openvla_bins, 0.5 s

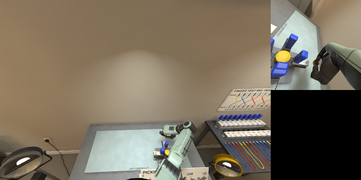R 279 417 876, 6 71 70, -92 -23 31, 7, tips 23 40 128, 24 78 130, 8 54 76, -13 52 68. Base. Camera 1010, 0 -80 -60

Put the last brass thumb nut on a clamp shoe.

117 151 131 129 108 113 0 128 128 128 128 128 128 128 128 128 128 128 128 128 128 128
